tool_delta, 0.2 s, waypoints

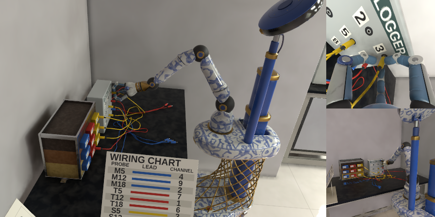R -240 824 1558, -93 35 5, -14 -48 86, 20, tips 0 -18 132, 15 9 132, -15 10 132. Base. Camera 990, 4 50 86, 100 -7 0

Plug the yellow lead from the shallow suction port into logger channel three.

R500499500500501500496t500503500i498499501m502498501 B500500500
